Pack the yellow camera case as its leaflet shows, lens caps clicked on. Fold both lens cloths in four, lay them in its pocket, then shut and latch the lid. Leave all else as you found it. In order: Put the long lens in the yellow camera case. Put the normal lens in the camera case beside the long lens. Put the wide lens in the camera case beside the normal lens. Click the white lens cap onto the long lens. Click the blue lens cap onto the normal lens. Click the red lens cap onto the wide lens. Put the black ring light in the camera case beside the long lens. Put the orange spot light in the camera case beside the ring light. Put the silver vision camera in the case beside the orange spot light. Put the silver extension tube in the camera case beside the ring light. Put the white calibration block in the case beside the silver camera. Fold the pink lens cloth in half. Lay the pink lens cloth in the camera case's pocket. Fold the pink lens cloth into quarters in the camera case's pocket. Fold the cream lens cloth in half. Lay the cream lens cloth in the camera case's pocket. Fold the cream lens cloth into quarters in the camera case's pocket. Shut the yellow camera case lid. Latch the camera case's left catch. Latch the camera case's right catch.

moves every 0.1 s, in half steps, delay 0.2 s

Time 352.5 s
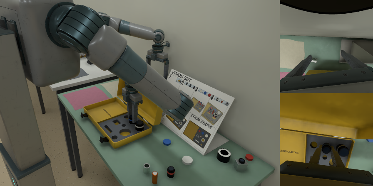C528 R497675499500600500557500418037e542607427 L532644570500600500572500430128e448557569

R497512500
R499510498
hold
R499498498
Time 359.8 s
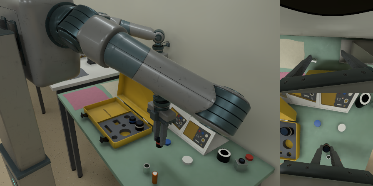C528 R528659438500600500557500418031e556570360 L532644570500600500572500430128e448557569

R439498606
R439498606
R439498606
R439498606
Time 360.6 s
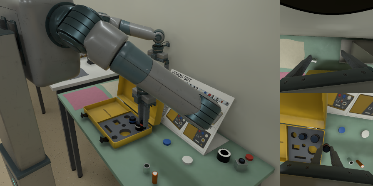C528 R509659473500600500557500418031e554596404 L532644570500600500572500430128e448557569

R439496606
R439498606
R439498606
R441500605e462502621
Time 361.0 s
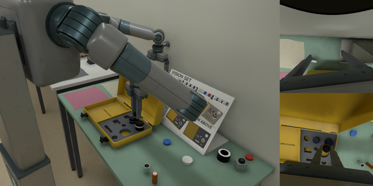C528 R501659487500600500557500418031e550600418 L532644570500600500572500430128e448557569

R443510598e468490613
R450524584e468492593
R464544557
R478556533
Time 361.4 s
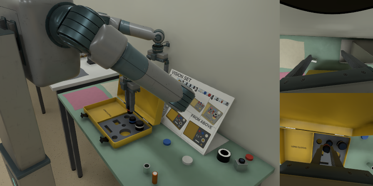C528 R491660505500600500557500418031e543601441 L532644570500600500572500430128e448557569

R489556512
R497544503
R499526498
hold
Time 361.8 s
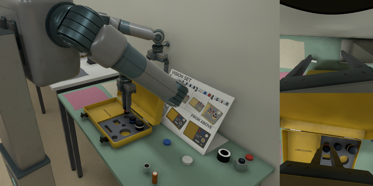C528 R488667511500600500557500418031e539602444 L531644570500600500572500430128e448557569

hold
hold
hold
hold
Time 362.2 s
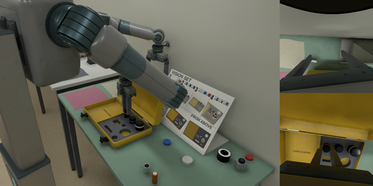C528 R488671511500600500557500418031e539603443 L531644570500600500572500430128e448557569

R499502498
R499504498499498498500
R499508498
R497510500
R497512500500500500500
R496512498
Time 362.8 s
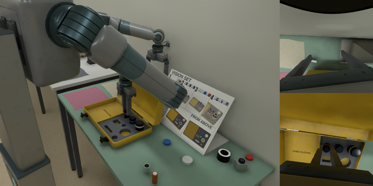C528 R488672511500600500558500418031e538604443 L532644570500600500572500430128e448557569

R499512498
R499512498
R499514498
R499514498
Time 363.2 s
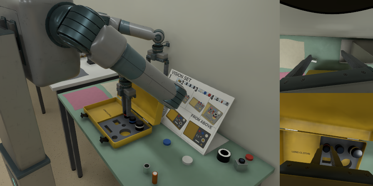C528 R488673511500600500558500418031e538604443 L532644570500600500572500430128e448557569

R499514498
R499512498
R499512498
R499512498
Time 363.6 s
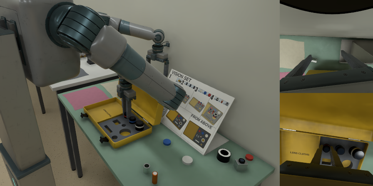C528 R488676511500600500558500418031e538605442 L532644570500600500572500430128e448557569

hold
R499498498
hold
hold
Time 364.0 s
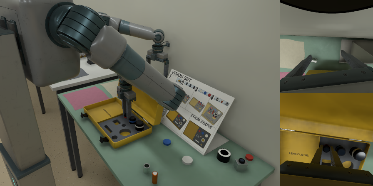C528 R488677511500600500558500418031e537605442 L531644570500600500572500430128e448557569

hold
hold
hold
R497498500500500500510
R497498500500500500509
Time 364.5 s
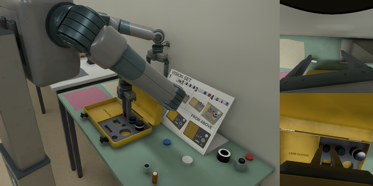C528 R488677511500600500558500418031e537605442 L532644570500600500572500430128e448557569

hold
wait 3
R499490498
R499478498
R499456498
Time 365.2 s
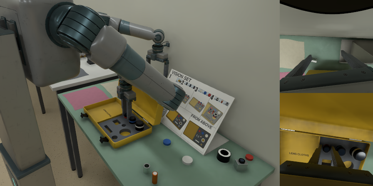C528 R488677511500600500558500418040e537605442 L532644570500600500572500430128e448557569

R502438496
R511426486
R526424469500500500503
R548442445
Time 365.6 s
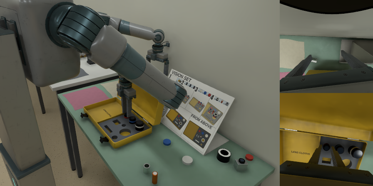C528 R488671511500600500558500418040e540602443 L532644570500600500572500430128e448557569

R565464424498500501504
R575486411e553476400
R579494407498500501503
R579498407
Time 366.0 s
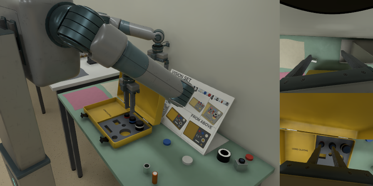C528 R494663505500600500558500418045e546599437 L531644570500600500572500430128e448557569

R579498407
R579498407
R579498407499500498504
R579498407
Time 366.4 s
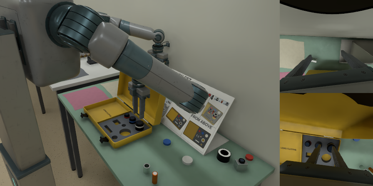C528 R508662489499600500558500418048e555593415 L532644570500600500572500430128e448557569

R579498407499500498503
R581498406
R581498406
R581498406
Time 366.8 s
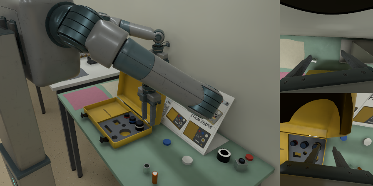C528 R521662474500600500558500418055e560585397 L532644570500600500572500430128e448557569

R581498406500500500505
R579500407
R580504409
R581512413
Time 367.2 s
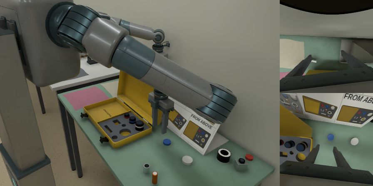C528 R532662462500600500558500419060e561578383 L532644570500600500572500430128e448557569

R584520416500500500504
R585532421
R583542425499500498503
R578554434
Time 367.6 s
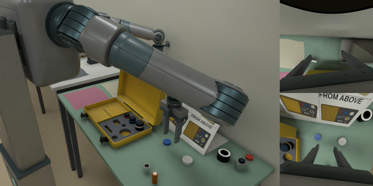C528 R547665446499600500558500419064e559568366 L532644570500600500572500430128e448557569

R569566442
R548574458
R528574474
R511562488
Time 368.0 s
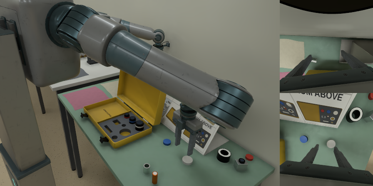C528 R559674436499600499558500419067e558567361 L532644570500600500572500430128e448557569

R503544497
R500526500
R499512498
hold
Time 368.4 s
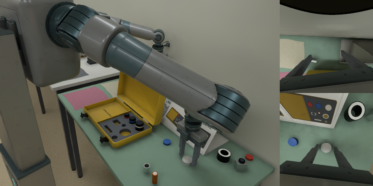C528 R562683434500600499558500419067e557570363 L532644570500600500572500430128e448557569

hold
hold
R497498500500502500460
R497498500500500500460
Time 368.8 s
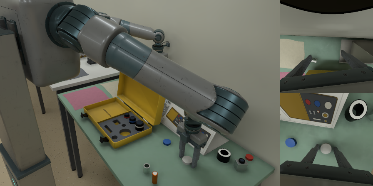C528 R562685434500600499558499419067e557571363 L532644570500600500572500430128e448557569

R497498500500500500460
R497498500502500499490
R497498500502500499490
R497498500500500500490
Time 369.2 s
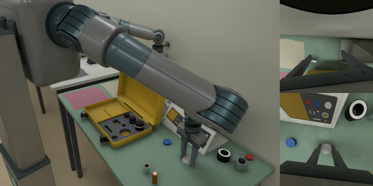C528 R562685434500600500558500418045e557571363 L532644570500600500572500430128e448557569

R497498500500500500500
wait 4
R498488501
R498476501
R497454503
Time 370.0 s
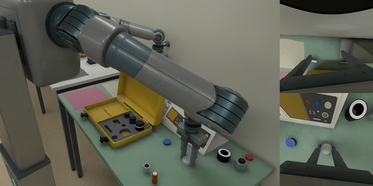C528 R562685434500600500558500418046e557571362 L532644570500600500572500430128e448557569

R494436502
R486416511
R475404523
R455408539
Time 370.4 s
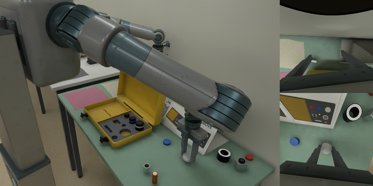C528 R562678434500600500558500418046e557568361 L532644570500600500572500430128e448557569

R436422555
R422446569
R414466578
R409482582e516548580
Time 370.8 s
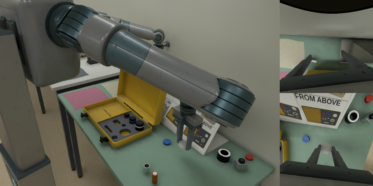C528 R554664442500600500558500418046e559565363 L532644570500600500572500430128e448557569

R406490584
R406494584
R405496585
R406496584
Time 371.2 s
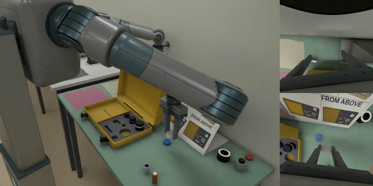C528 R542662453500600500558500418046e561571372 L532644570500600500572500430128e448557569

R405496583
R406496581
R408496583
R408496583
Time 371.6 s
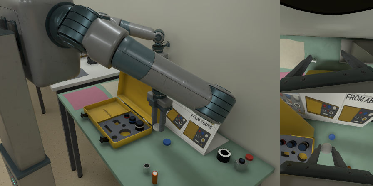C528 R526661468500600500558500418046e560583391 L532644570500600500572500430128e448557569

R409498582
R419508571
R435520556
R457528535
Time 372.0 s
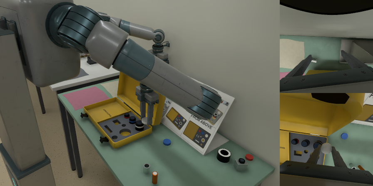C528 R512662480500600500558500418046e557591409 L532644570500600500572500430128e448557569

R474530519
R488522507
hold
hold
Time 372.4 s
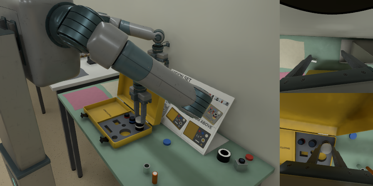C528 R507666485500600499558499418046e554595414 L532644570500600500572500430128e448557569

hold
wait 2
R497500500
R497504500
R497506500
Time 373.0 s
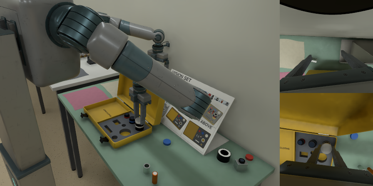C528 R507667485500600500558500418046e553596414 L532644570500600500572500430128e448557569

R497506500
R497506500
R497506500
R497506500
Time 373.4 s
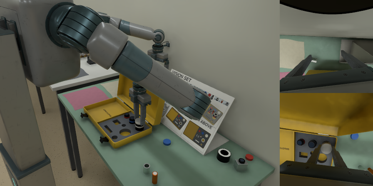C528 R507668485500600500558500418046e553596414 L532644570500600500572500430128e448557569

R497506500
R497508500
R497508500
R499508498
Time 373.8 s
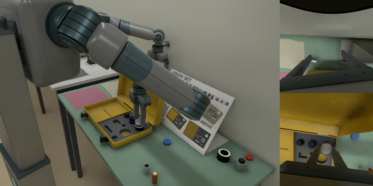C528 R507669485500600500558500418046e553597414 L532644570500600500572500430128e448557569

R497506500
R499508498
R499510498
R499512498
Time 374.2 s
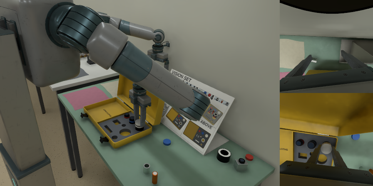C528 R507670485500600500558500418046e552597414 L532644570500600500572500430128e448557569

R499514498
hold
hold
R497506500
R497502500
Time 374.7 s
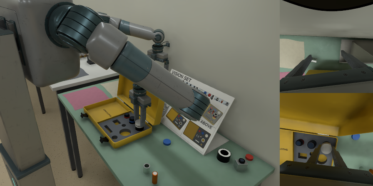C528 R507670485500600500558500418046e552597414 L531644570500600500572500430128e448557569

R497496500
R497492500
hold
hold
hold
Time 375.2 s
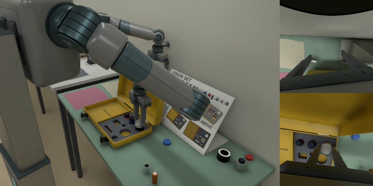C528 R507670485500600500558500418046e552597414 L532644570500600500572500430128e448557569

hold
hold
R499500498
R499502498
hold
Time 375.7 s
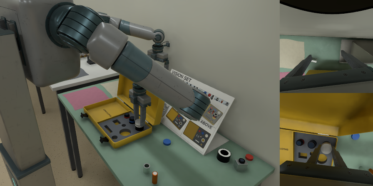C528 R507669485500600500558500418046e552597414 L532644570500600500572500430128e448557569

R497502500
R497500500
hold
hold
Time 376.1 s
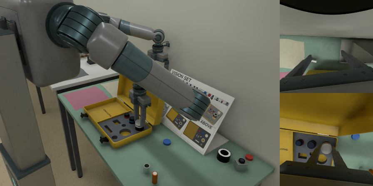C528 R507670485500600500558500418046e552597414 L532644570500600500572500430128e448557569

R497498500500500500511
hold
hold
hold
hold
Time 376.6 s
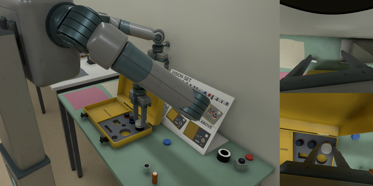C528 R507670485500600500558500418057e552597414 L532644570500600500572500430128e448557569

hold
R499490498
R499478498
R503458495
R510446487
R532454466
R554474443
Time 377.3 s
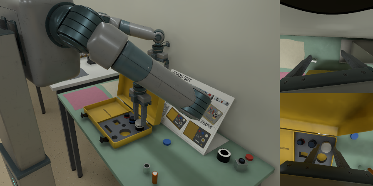C528 R507665484500600500558500418057e554595414 L532644570500600500572500430128e448557569

R573492425
R580500414
R584506413
R587512416
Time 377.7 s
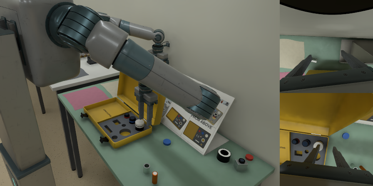C528 R517662475500600500558500418057e558588401 L532644570500600500572500430128e448557569

R592524436
R592540458
R585560485
R574576502
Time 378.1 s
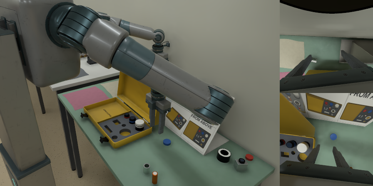C528 R531666464500600500558500418057e560581386 L532644570500600500572500430128e448557569

R550582508
R528580509
R510564502
R503546500
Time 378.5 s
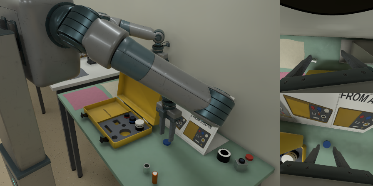C528 R541677464499600500558500418057e560582385 L532644570500600500572500430128e448557569

R499526498
hold
hold
hold
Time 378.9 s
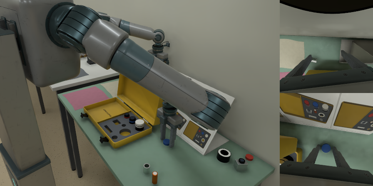C528 R542684464500600500558500418057e558586387 L532644570500600500572500430128e448557569

hold
R498498501502500499460
R498498501502500499460
R497498500502500499460
R497498500500500500490
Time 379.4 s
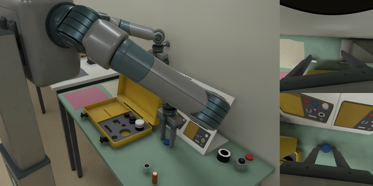C528 R542685465500600500558500418038e558586387 L532644570500600500572500430128e448557569

R497498500500500500490
R497498500500500500490
hold
hold
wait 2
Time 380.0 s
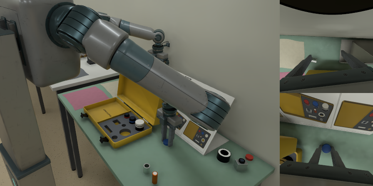C528 R542685464500600501558500418038e558586386 L532644570500600500572500430128e448557569

R497488500
R498476501
R498456501
R493440501
R476424499497500500500
R456416497
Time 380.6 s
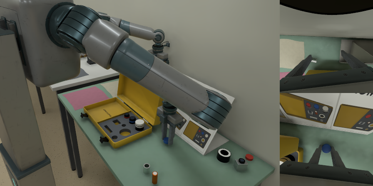C528 R542681465500600501558501418038e558585386 L532644570500600500572500430128e448557569

R433416497
R414424503
R403438514
R400452535
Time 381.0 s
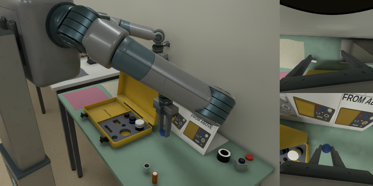C528 R535669464501600500558500418038e560581386 L532644570500600500572500430128e448557569

R406468556
R413482576
R419490587
R421496593
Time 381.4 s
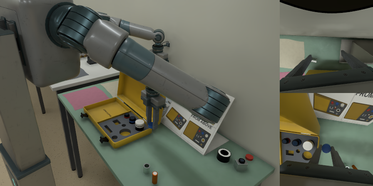C528 R519661471500600499558499418038e559587398 L532644570500600500572500430128e448557569

R421496593
R424498593
R425500592
R428506589
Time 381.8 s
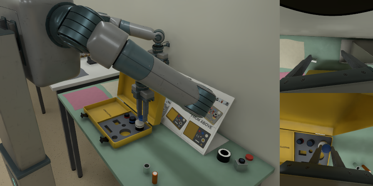C528 R509661484500600499558499418038e556592412 L532644570500600500572500430128e448557569

R443522570
R459540548
R476544525
R488538510
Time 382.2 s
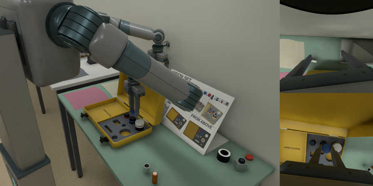C528 R498664498500600499558499418038e548598431 L532644570500600500572500430128e448557569

R496524501
hold
hold
hold
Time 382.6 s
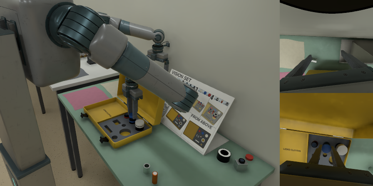C528 R497669499500600499558499418038e546600431 L532644570500600500572500430128e448557569

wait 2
R497502500
R497504500503502500500
R497506500
R499506498
